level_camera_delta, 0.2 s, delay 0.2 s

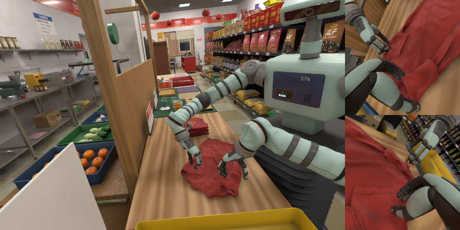R 46 468 576, -1 100 0, 57 1 -82, 19, tips 13 24 104, 18 55 105, 3 55 105. L 183 448 471, 15 98 -14, 83 -21 -52, 59, tips 13 -4 105, 18 -75 105, 3 -75 105. Base. Camera 1333, -4 37 93, 99 10 0

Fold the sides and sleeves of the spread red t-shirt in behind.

R504515501500500500501t500500500i500500500m500501500 L493515525493501492501t500499500i500500500m500500500 B500500500
